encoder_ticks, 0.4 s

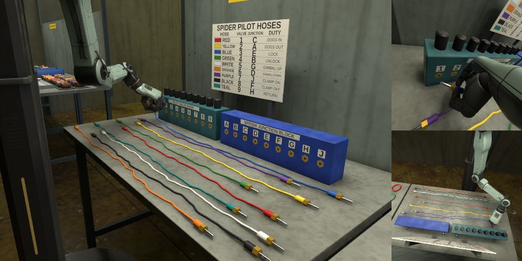R joints -62 6 85 -39 -77 96, 432 388 64, 14 22 -96, 91 -42 3, 3, tips 23 40 128, 24 70 131, 8 54 76, -14 51 67. Torso joints 813. Base. Camera 62 -1089 415, 36 89 -29, 93 -38 0
1348,2118,3016,1605,1177,3136,3,23,40,128,24,70,131,8,54,76,-14,51,67,813,0,0,2048

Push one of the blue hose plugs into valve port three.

1355,2128,3056,1648,1045,3237,0,24,49,124,26,60,126,8,54,76,-14,51,67,813,0,0,2048
